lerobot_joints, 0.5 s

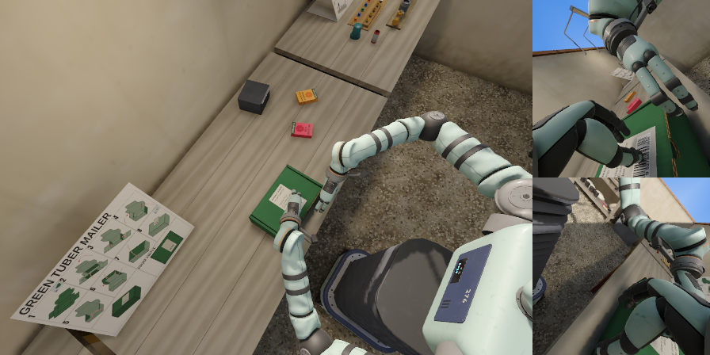R joints 67 51 -59 100 117 -72 -19, 464 -73 94, 0 0 -100, -5 100 0, 61, tips 12 2 105, 18 76 105, 2 76 105. L joints 46 23 -29 93 77 -62 -3, 548 -14 103, 20 -37 -91, -43 80 -42, 23, tips 16 -17 106, 18 -52 105, 4 -52 105. Torso joints 243. Base. Camera 442 247 937, 26 -30 -92, -81 -58 -4
{"right_j1.pos": 66.6, "right_j2.pos": 50.6, "right_j3.pos": -58.8, "right_j4.pos": 100.0, "right_j5.pos": 117.2, "right_j6.pos": -71.5, "right_j7.pos": -18.8, "right_grip.pos": 76, "right_thumb_x.pos": 11.9, "right_thumb_y.pos": 2.3, "right_thumb_z.pos": 104.7, "right_index_x.pos": 17.7, "right_index_y.pos": 76.4, "right_index_z.pos": 105.3, "right_middle_x.pos": 1.7, "right_middle_y.pos": 76.0, "right_middle_z.pos": 104.9, "left_j1.pos": 45.7, "left_j2.pos": 23.2, "left_j3.pos": -28.6, "left_j4.pos": 93.3, "left_j5.pos": 77.1, "left_j6.pos": -62.3, "left_j7.pos": -3.3, "left_grip.pos": 28, "left_thumb_x.pos": 16.0, "left_thumb_y.pos": -16.8, "left_thumb_z.pos": 106.3, "left_index_x.pos": 18.0, "left_index_y.pos": -52.3, "left_index_z.pos": 105.1, "left_middle_x.pos": 3.5, "left_middle_y.pos": -52.1, "left_middle_z.pos": 104.9, "t1.pos": 243.1, "forward.pos": 0.0, "left.pos": 0.0, "turn_left.pos": 0.0}

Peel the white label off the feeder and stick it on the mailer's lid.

{"right_j1.pos": 61.2, "right_j2.pos": 70.9, "right_j3.pos": -54.5, "right_j4.pos": 111.5, "right_j5.pos": 109.8, "right_j6.pos": -61.6, "right_j7.pos": -0.5, "right_grip.pos": 77, "right_thumb_x.pos": 12.0, "right_thumb_y.pos": 2.5, "right_thumb_z.pos": 104.9, "right_index_x.pos": 17.7, "right_index_y.pos": 76.5, "right_index_z.pos": 105.3, "right_middle_x.pos": 3.0, "right_middle_y.pos": 76.8, "right_middle_z.pos": 104.9, "left_j1.pos": 55.9, "left_j2.pos": 19.3, "left_j3.pos": -26.6, "left_j4.pos": 71.0, "left_j5.pos": 86.1, "left_j6.pos": -59.6, "left_j7.pos": -18.7, "left_grip.pos": 17, "left_thumb_x.pos": 12.6, "left_thumb_y.pos": -26.7, "left_thumb_z.pos": 103.8, "left_index_x.pos": 18.0, "left_index_y.pos": -52.5, "left_index_z.pos": 105.1, "left_middle_x.pos": 3.5, "left_middle_y.pos": -52.3, "left_middle_z.pos": 105.0, "t1.pos": 243.3, "forward.pos": -0.3, "left.pos": 0.3, "turn_left.pos": 0.0}
